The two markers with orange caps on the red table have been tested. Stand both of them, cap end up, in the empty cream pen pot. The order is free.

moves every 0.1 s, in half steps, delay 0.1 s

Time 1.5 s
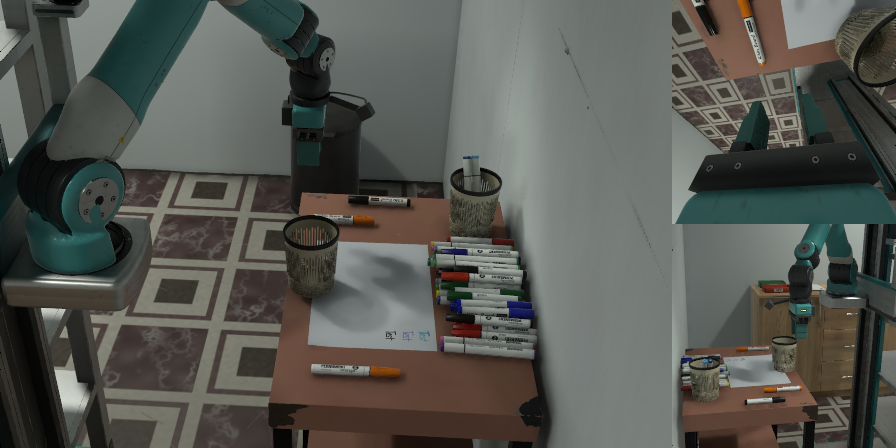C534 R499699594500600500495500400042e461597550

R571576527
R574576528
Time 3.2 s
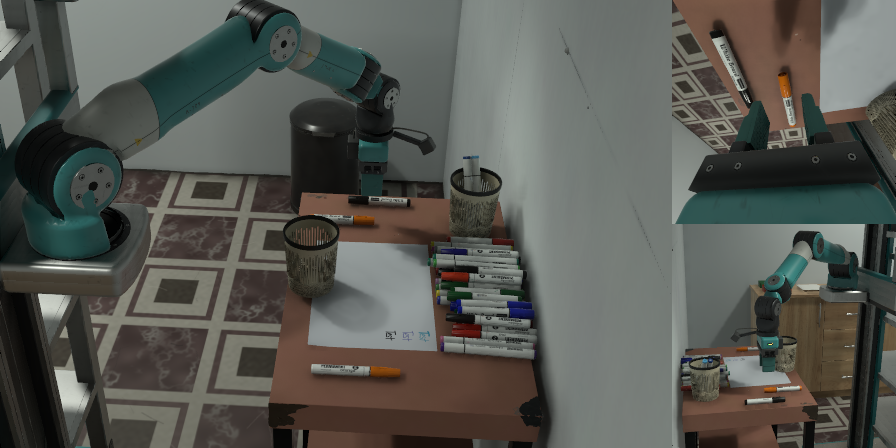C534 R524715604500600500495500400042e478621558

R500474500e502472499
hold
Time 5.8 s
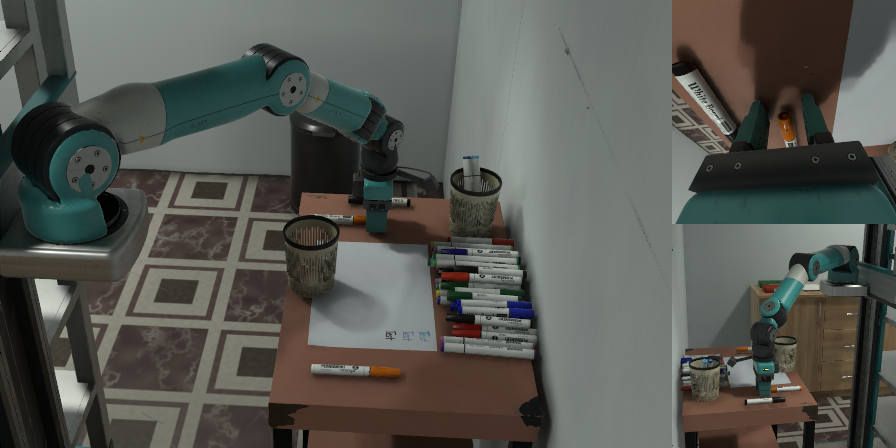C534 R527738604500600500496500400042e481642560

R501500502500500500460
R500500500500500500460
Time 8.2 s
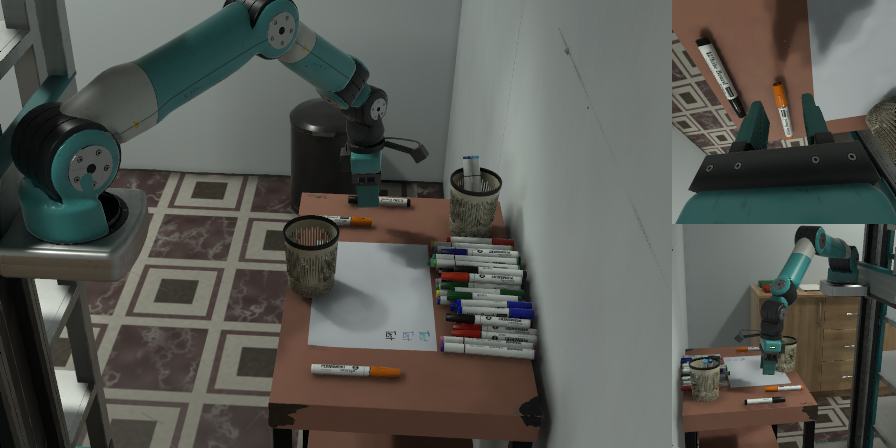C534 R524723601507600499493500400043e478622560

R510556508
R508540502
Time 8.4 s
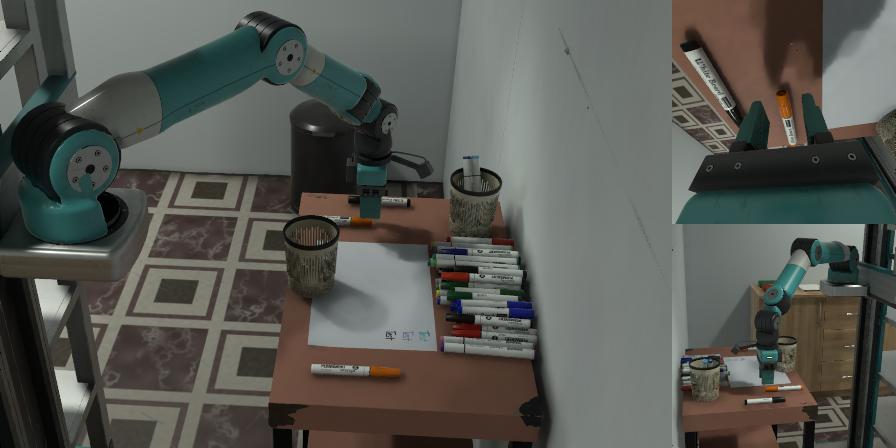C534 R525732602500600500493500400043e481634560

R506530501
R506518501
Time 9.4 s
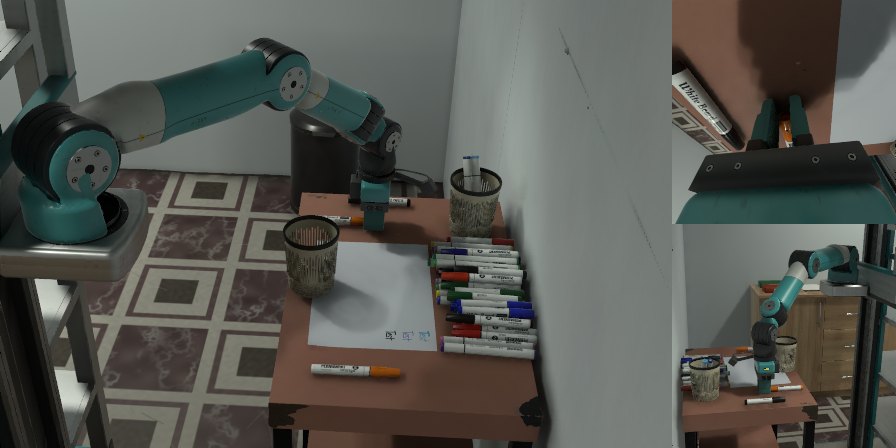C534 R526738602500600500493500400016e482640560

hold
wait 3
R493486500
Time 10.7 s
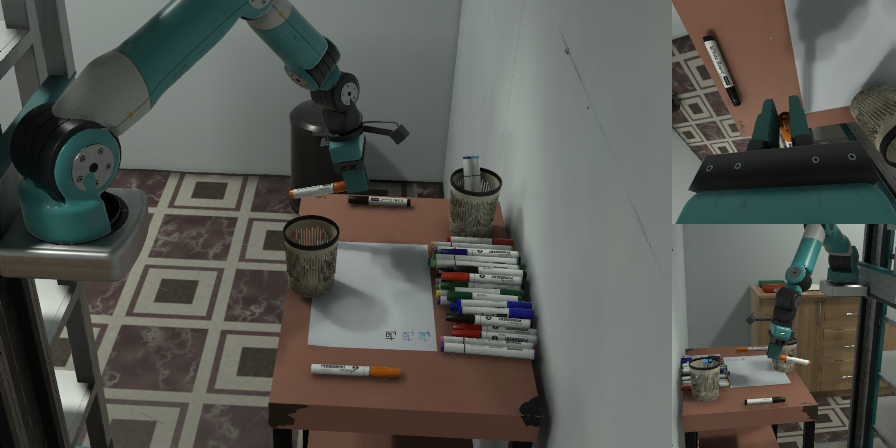C534 R517706592534594497490501400016e466599559

R482402440492504438500
R483402435492506438500
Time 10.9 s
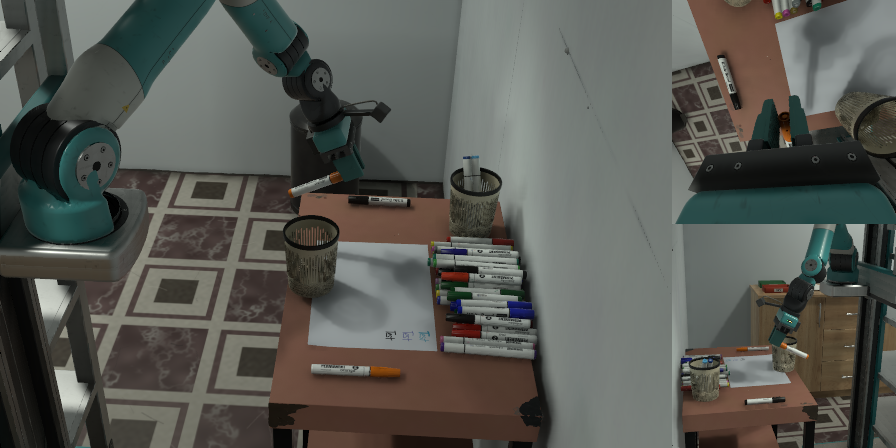C534 R515699588549587495490501401016e461594559

R484408429492506438500
R482412423491506436500
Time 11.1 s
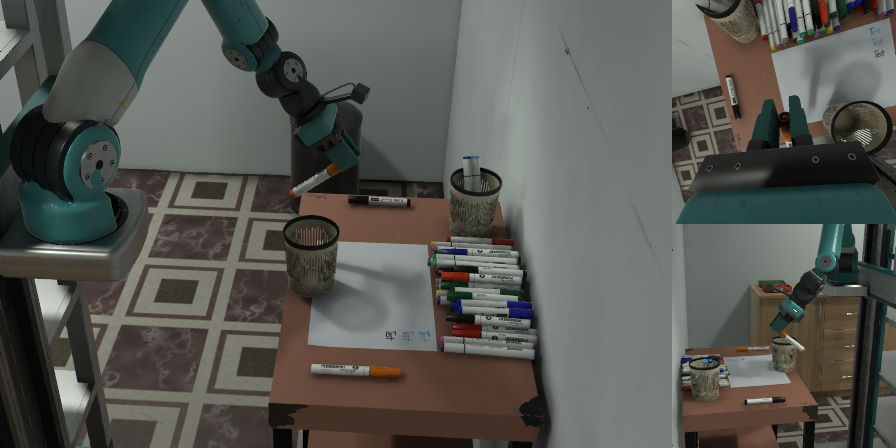C534 R513687579569572492487501401016e451586559

R482420416490506437500
R483434406490506437500
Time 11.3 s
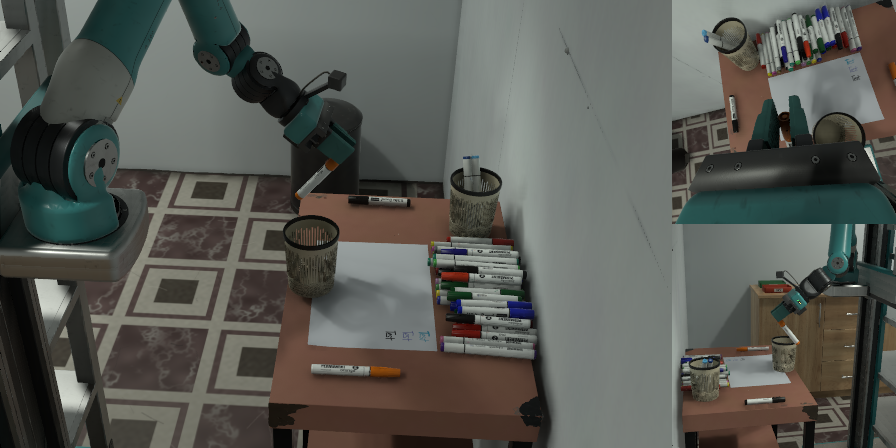C534 R511679571583555488486500401016e446585560

R486454403490504442500
R491480425494502458500
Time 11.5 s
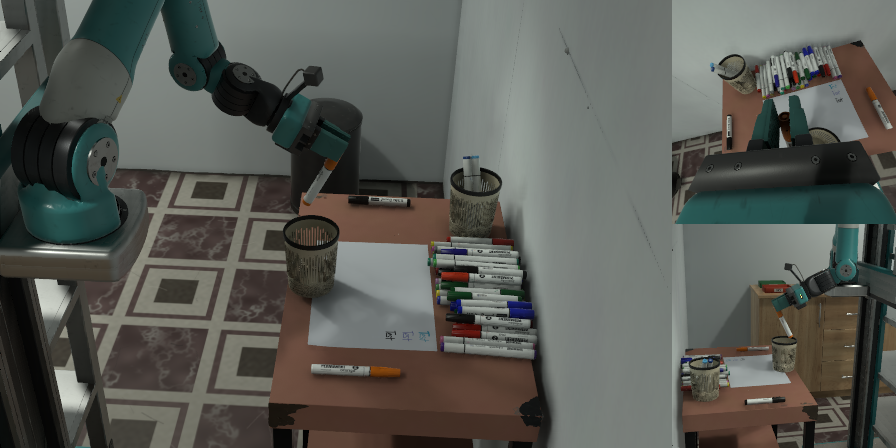C534 R510674563590541486484500401016e444586562

R497502452497500478500
R499508474
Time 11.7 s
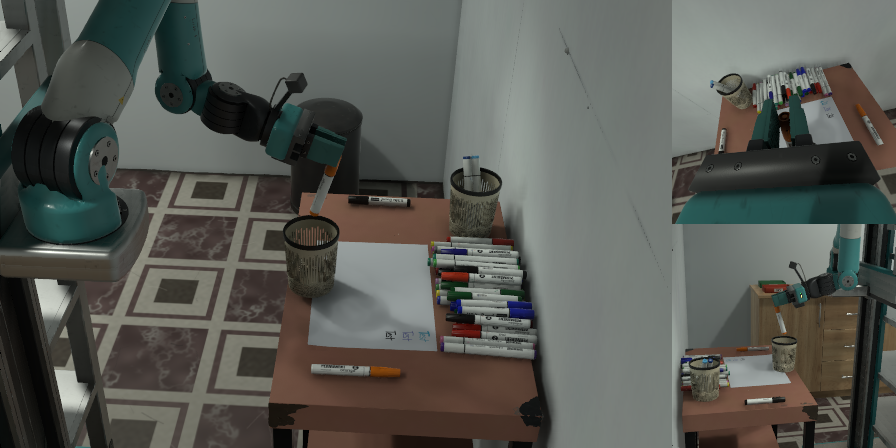C534 R509673555595528485484501401016e444595569

R501506490498502497500
hold
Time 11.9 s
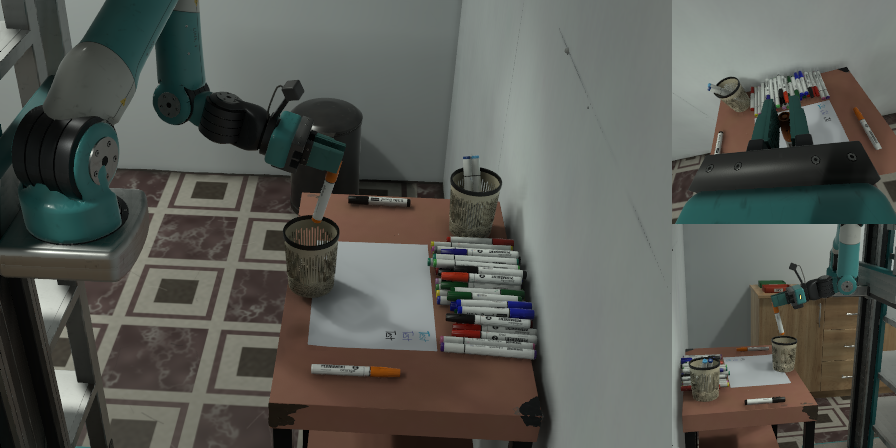C534 R509673554595527485484500401016e445596569

hold
hold
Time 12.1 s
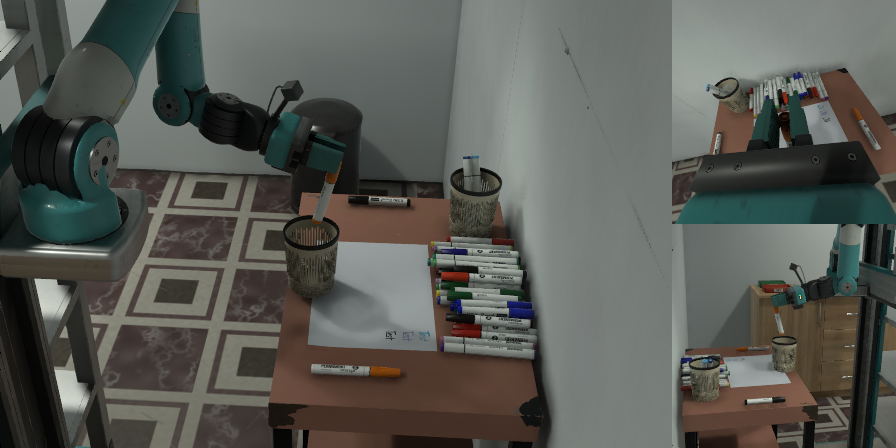C534 R509674554595526484484500401016e444597570

R496526501
R491554501
R488584503
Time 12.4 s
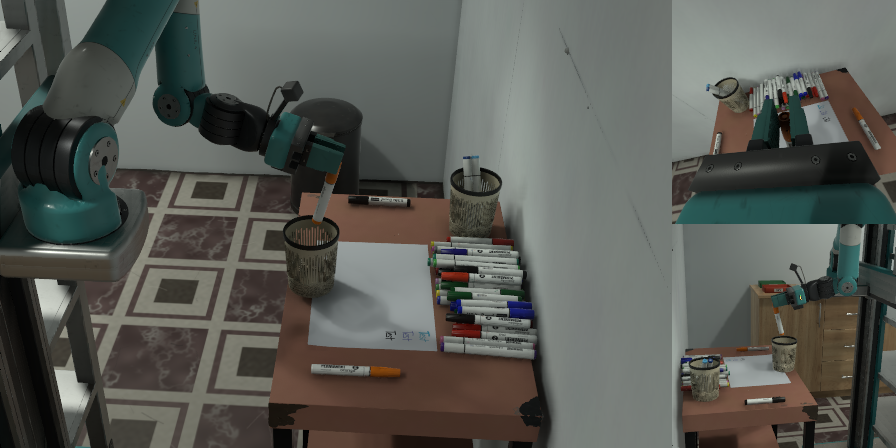C534 R508677554595527484484500401016e445602573

R483602504
R483602504
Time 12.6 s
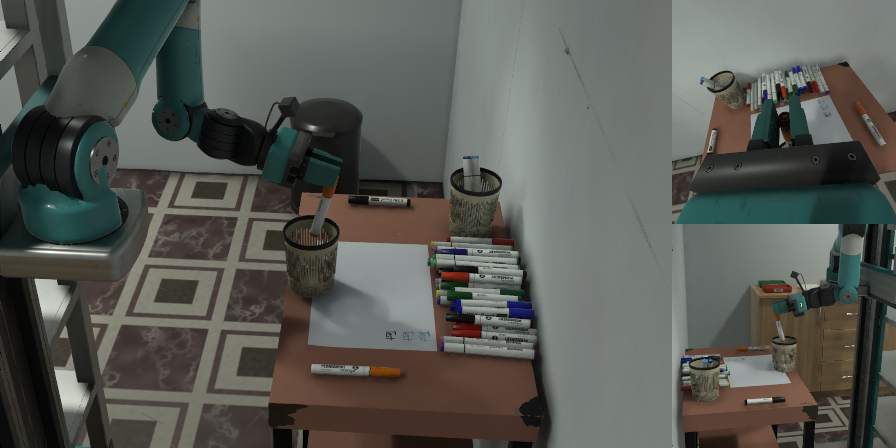C534 R507686554595526484483500401016e444614578

R484586501
R488566501
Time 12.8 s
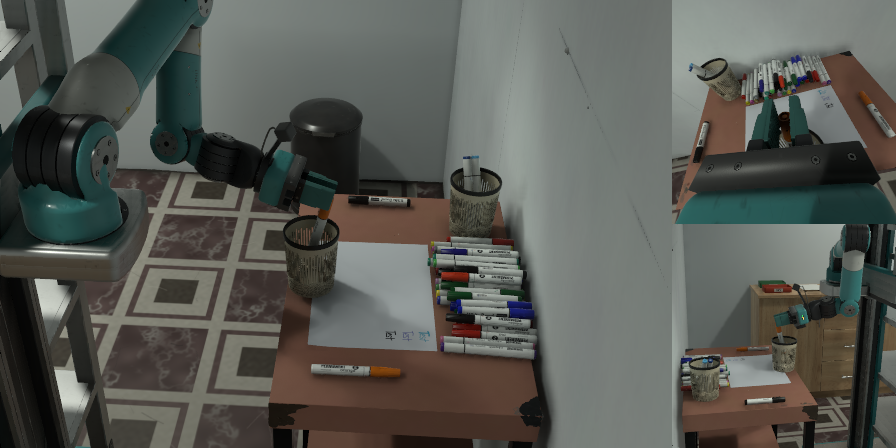C534 R505694554595526484484500401016e444619580

R491546501
R496528501
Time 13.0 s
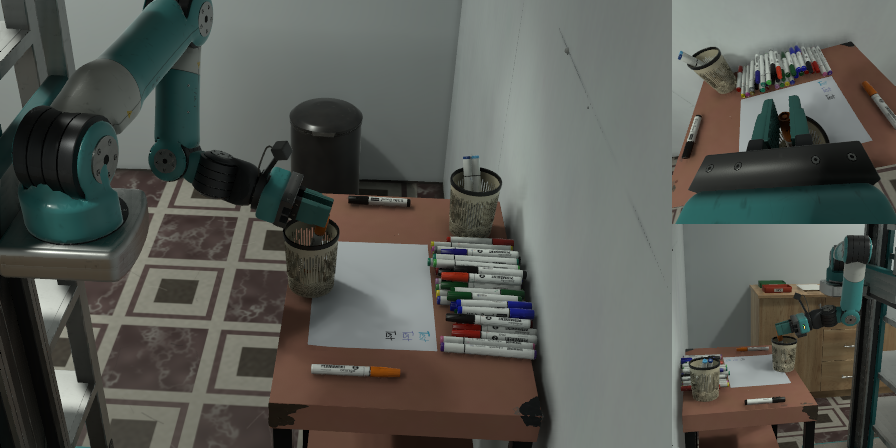C534 R504701555595526484484500401016e443627582

R498516501
hold
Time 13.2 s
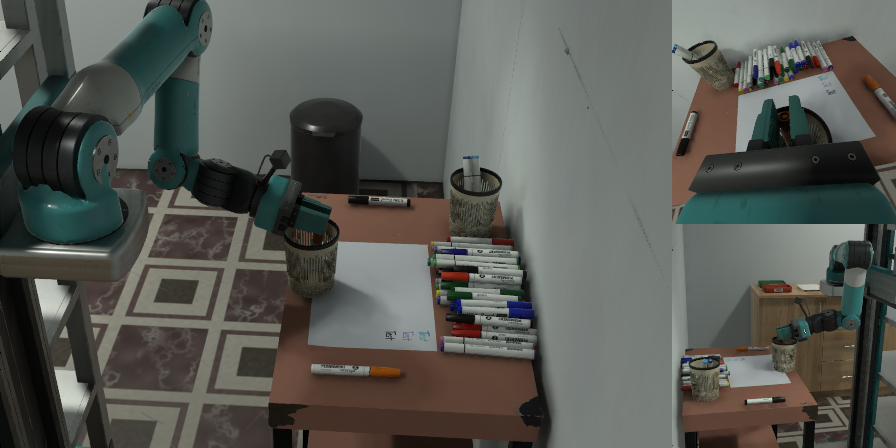C534 R504705555595526484484500401016e443631583

hold
hold
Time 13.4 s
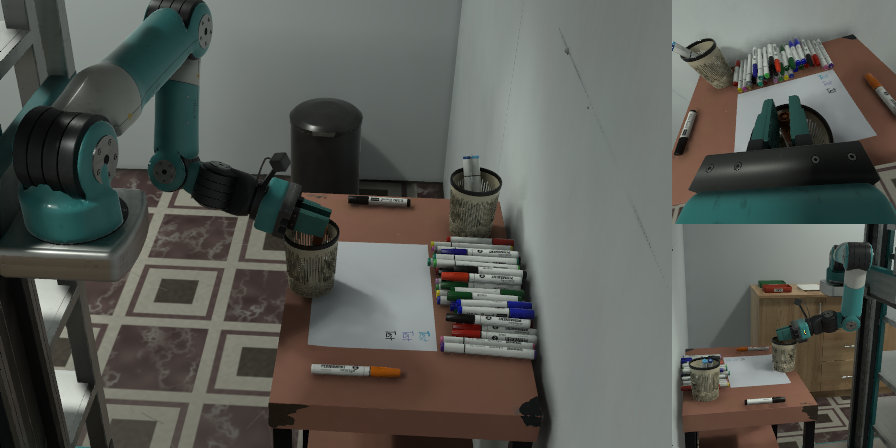C534 R504706555595527484484500401016e443631583

R500500500500500500513
hold
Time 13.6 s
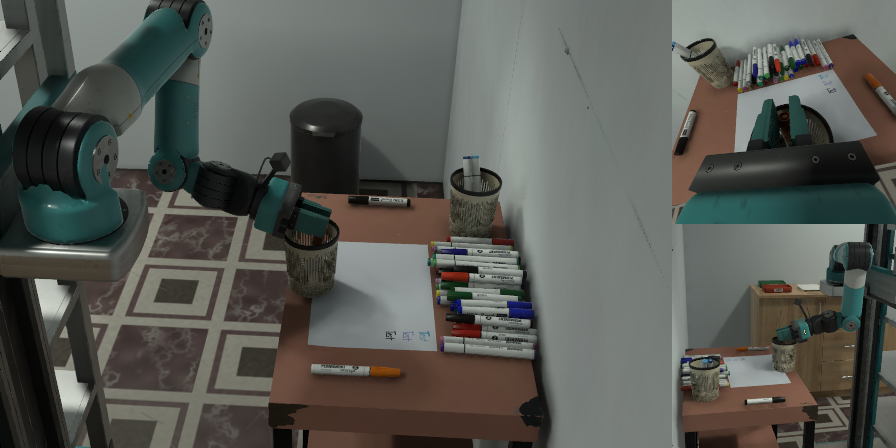C534 R504705555595527484484500401016e443631583

hold
hold
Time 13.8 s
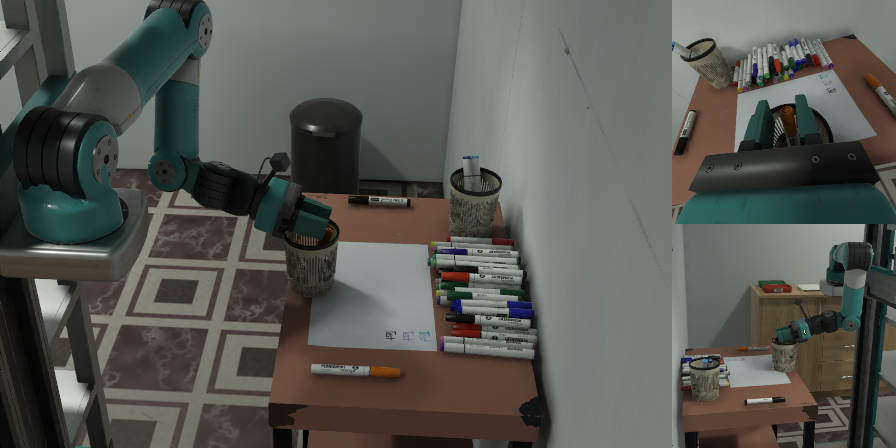C534 R504706555595527484484500401029e443631583

R497494499
R496486501
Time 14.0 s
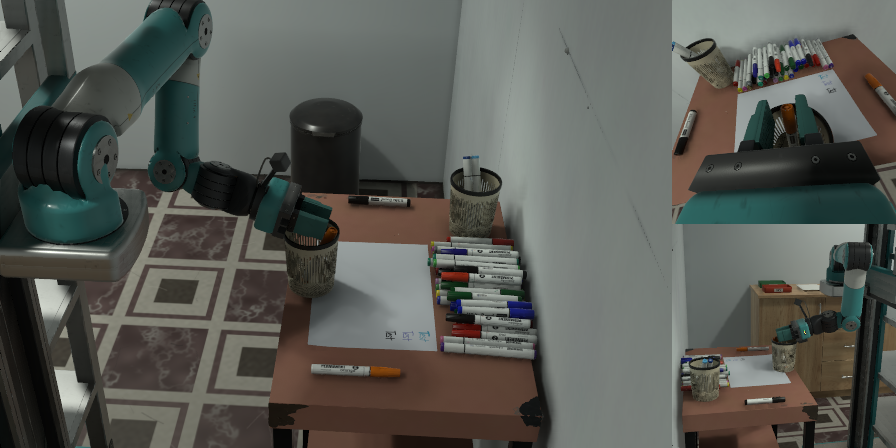C534 R504706555595527484484500401029e443631583

R494470494502498506500
R493454483503498519500
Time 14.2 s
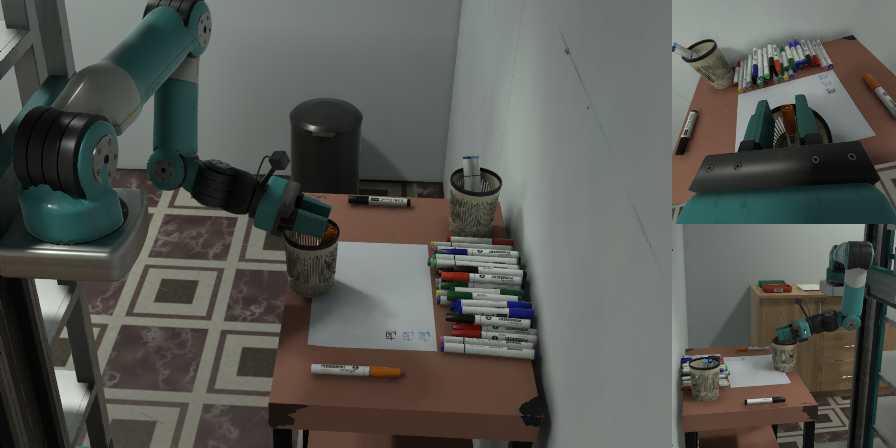C534 R503704555595527484484500401029e442627582

R500450467506498534500
R510462450507496546500
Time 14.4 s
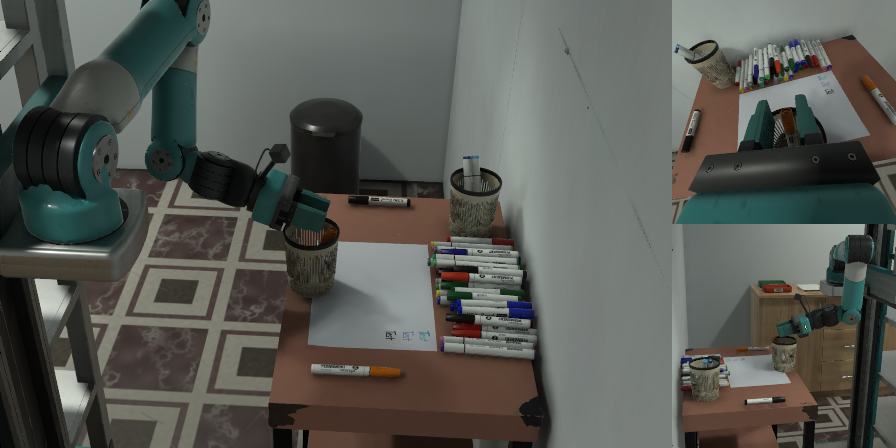C534 R502700553594532485485500401029e443622581

R521482441507496553500
R526494437506496556500
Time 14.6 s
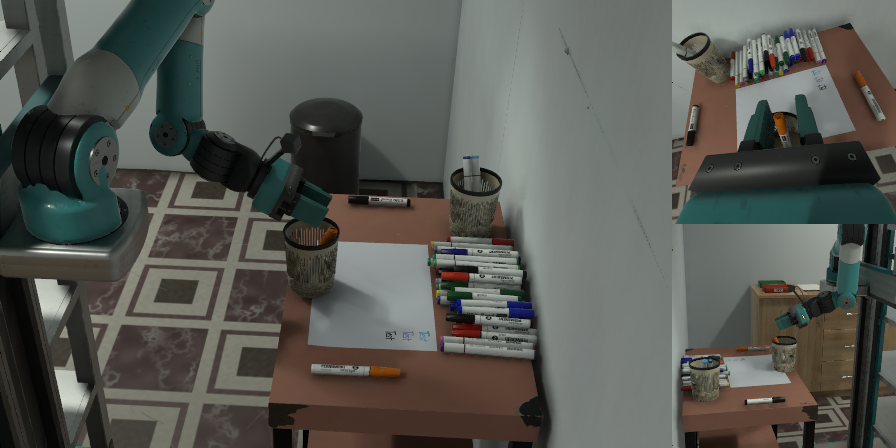C534 R503696549588547487486500401029e448607574

R530504437506496556503
R531510438506494556500
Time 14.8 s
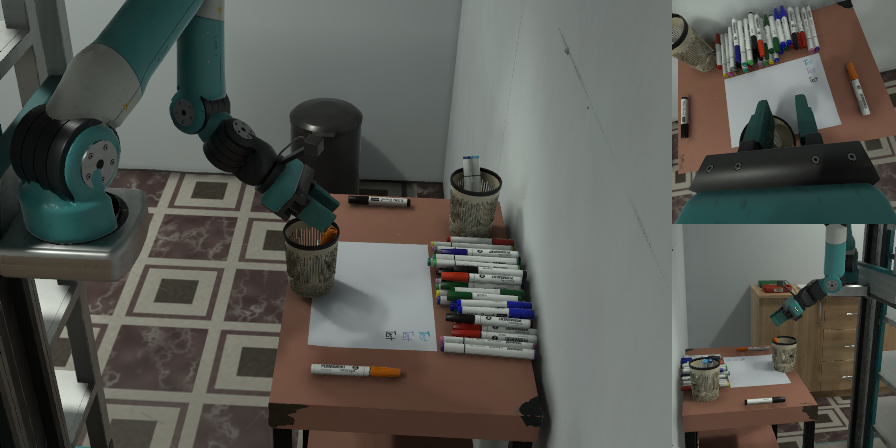C534 R507695540574567490487500401029e462587552

R532516440506494556505
R529520442506494556500
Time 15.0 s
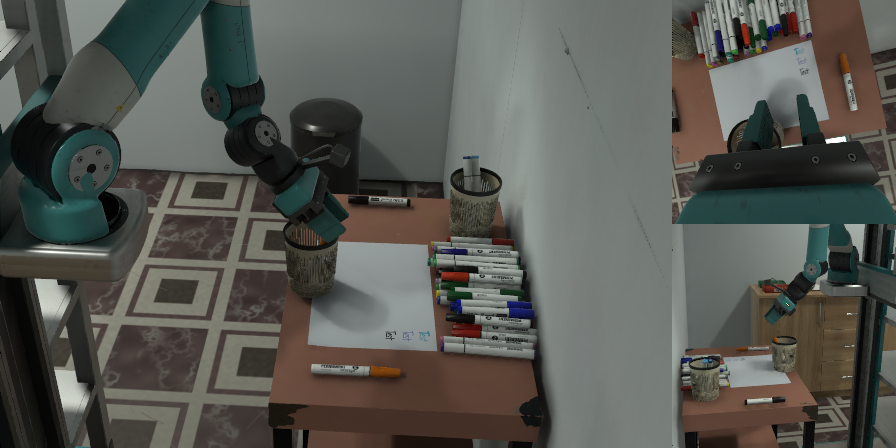C534 R509696535563577492488499401032e466583543

R529524442506494556503
R529526442505494559500
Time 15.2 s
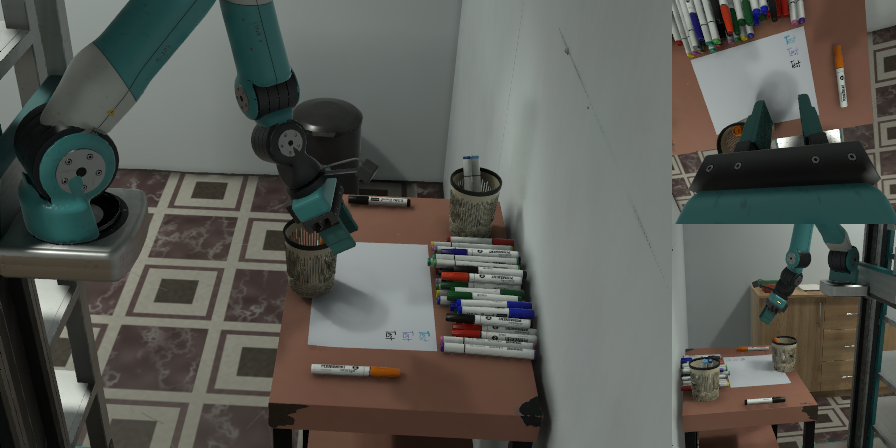C534 R513699528543590496491499400038e474578523

R530530444504494557504
R531534438503494555500
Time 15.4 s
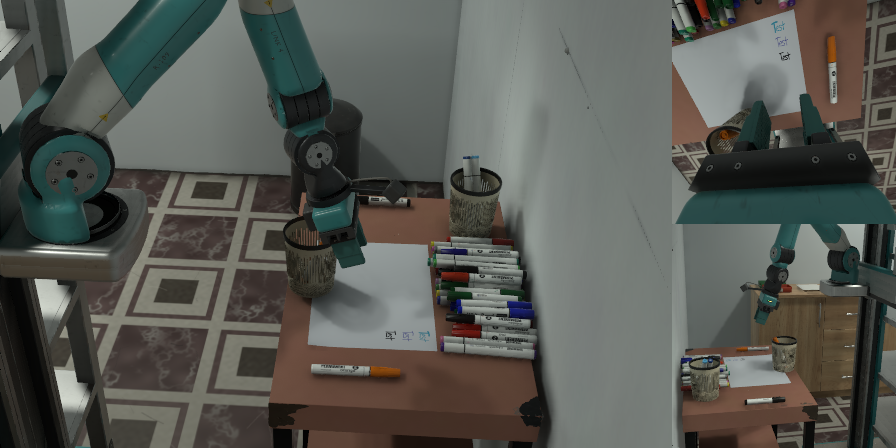C534 R516701522524597498493500400042e479580515

R533542435503496541500
R540552430501498523500
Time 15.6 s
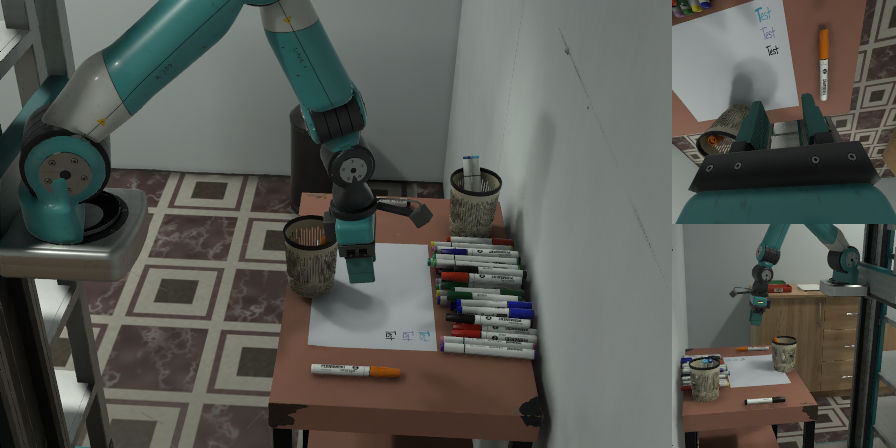C534 R519705516506600500495500400042e485586509

R544562432
R543572435
